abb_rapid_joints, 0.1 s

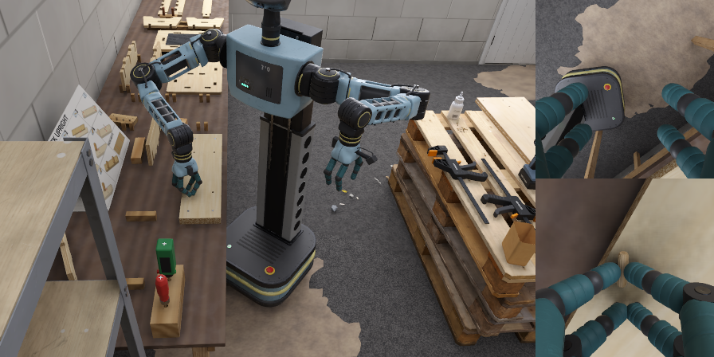R joints 68 35 -93 104 -112 73 92, 424 -68 47, 4 11 -99, -94 35 0, 2, tips 18 -11 130, 19 7 130, -19 8 131, -19 -5 131. L joints 91 111 -75 128 -80 103 11, 289 436 280, 0 0 -100, 99 -14 0, 54, tips 19 35 131, 19 -35 131, -19 -35 131, -19 35 131. Torso joints 734. Base. Camera 1245 798 1105, -64 -42 -65, -58 82 5
T_ROB_R: MoveAbsJ [67.9,34.5,-92.7,103.8,-112.0,73.0,92.2], vmax, fine, tool0;
T_ROB_R: g_MoveTo 1.6;
T_ROB_R: Set_thumb [18.2,-10.5,130.5];
T_ROB_R: Set_index [18.6,7.2,129.7];
T_ROB_R: Set_middle [-18.6,8.1,130.7];
T_ROB_R: Set_ring [-18.6,-4.6,130.7];
T_ROB_L: MoveAbsJ [91.3,110.9,-74.8,128.4,-80.0,102.9,10.5], vmax, fine, tool0;
T_ROB_L: g_MoveTo 54.3;
T_ROB_L: Set_thumb [18.6,35.4,131.4];
T_ROB_L: Set_index [18.6,-35.1,131.3];
T_ROB_L: Set_middle [-18.6,-35.1,131.4];
T_ROB_L: Set_ring [-18.6,35.4,131.3];
Set_torso [733.6];
Set_base [0.0,0.0,0.0];

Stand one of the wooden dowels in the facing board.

T_ROB_R: MoveAbsJ [68.4,35.3,-93.4,104.7,-110.8,72.6,83.4], vmax, fine, tool0;
T_ROB_R: g_MoveTo 0.0;
T_ROB_R: Set_thumb [18.3,-9.5,130.2];
T_ROB_R: Set_index [18.6,6.0,129.0];
T_ROB_R: Set_middle [-18.6,4.0,128.8];
T_ROB_R: Set_ring [-18.6,1.3,128.7];
T_ROB_L: g_MoveTo 54.6;
T_ROB_L: Set_thumb [18.6,35.5,131.7];
T_ROB_L: Set_index [18.6,-35.4,131.3];
T_ROB_L: Set_middle [-18.6,-35.8,131.6];
T_ROB_L: Set_ring [-18.6,35.7,131.3];
